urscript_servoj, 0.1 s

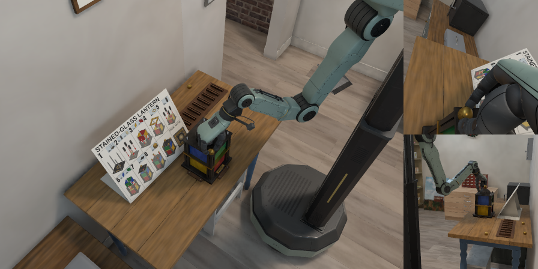R joints -55 14 112 2 -90 -3, 375 473 222, 0 0 -100, 52 86 0, 9, tips 20 36 149, 21 75 151, 8 54 84, -13 50 75. Torso joints 748. Base. Camera -16 1113 1285, 34 -51 -79, -82 -57 1
servoj([-0.9641, 0.2522, 1.9600, 0.0384, -1.5655, -0.0514])
rq_move(234)
set_thumb([0.020, 0.036, 0.149])
set_index([0.021, 0.075, 0.151])
set_middle([0.008, 0.054, 0.084])
set_ring([-0.013, 0.050, 0.075])
set_torso([0.748])
set_base([0.000, 0.000, 0.0000])

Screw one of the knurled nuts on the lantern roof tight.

servoj([-0.9659, 0.2524, 1.9607, 0.0371, -1.5672, -0.0497])
rq_move(221)
set_thumb([0.021, 0.031, 0.148])
set_index([0.021, 0.079, 0.151])
set_middle([0.008, 0.053, 0.083])
set_base([0.000, 0.000, 0.0001])
